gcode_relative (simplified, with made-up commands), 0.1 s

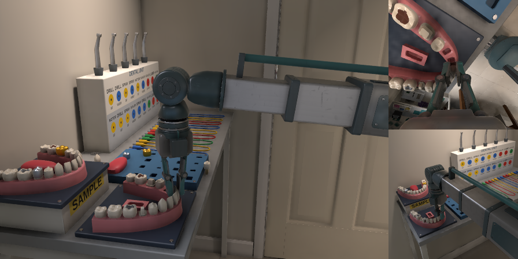R 708 57 908, 0 1 -100, -86 -50 0, 11. Base. Camera 538 674 1241, 19 -94 -30, -98 -20 -1

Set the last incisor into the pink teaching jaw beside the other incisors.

G91 G1 X0.0 Y0.0 Z0.0 A0.0 B0.0 C0.0 S26.4
